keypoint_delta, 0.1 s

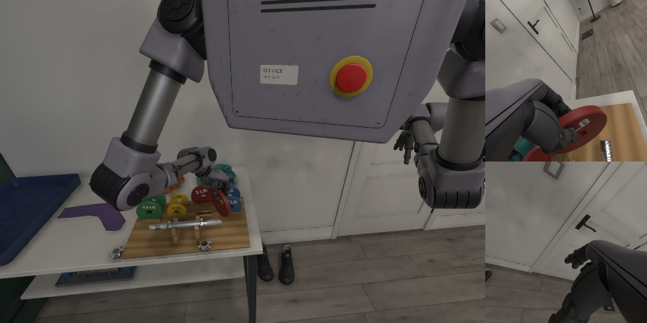R 615 443 785, 0 100 0, 31 0 95, 96, tips 15 -12 123, 26 105 124, 5 106 125, -16 106 122, -40 102 103. L -104 588 727, -5 100 -2, -82 -5 -57, 11, tips 15 -34 124, 22 -60 125, 5 -60 125, -12 -58 122, -30 -56 110. Base. Camera 1590, -1 51 86, 100 2 0

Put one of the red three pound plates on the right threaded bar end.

R500500500499500501499500501 L519500485508501509493499490t503466484i498520491m500510496r501506498l500499500 B500500500
